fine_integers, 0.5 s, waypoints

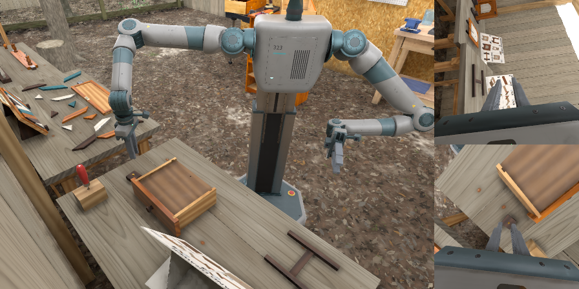R 374 -646 144, 0 1 -100, 100 -4 0, 25. L 478 167 214, 98 -22 0, 0 0 100, 30. Base. Camera 1260 -222 911, -78 -6 -62, -7 100 0
37430,-64615,14436,-22588,-21763,-44,2466,47760,16737,21440,13008,10459,10437,2966,0,0,0

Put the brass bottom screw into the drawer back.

38683,-66876,6287,-22593,-21768,-52,2466,47790,16721,21441,13003,10457,10437,2966,16,-3,2
